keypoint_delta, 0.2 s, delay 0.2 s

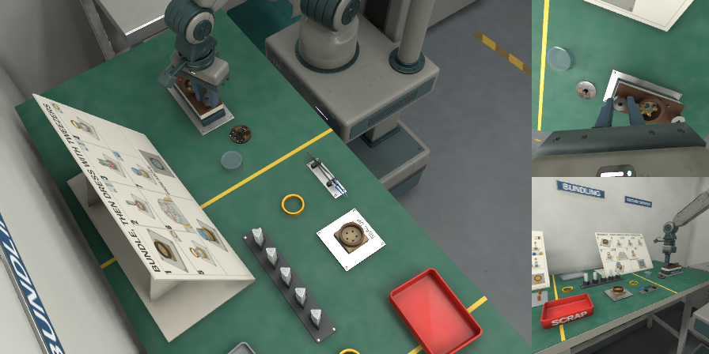R -168 908 727, 0 100 0, -85 0 52, 25. Camera 980, -4 86 50, 100 5 0

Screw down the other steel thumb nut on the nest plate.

R499500500465500484536500514
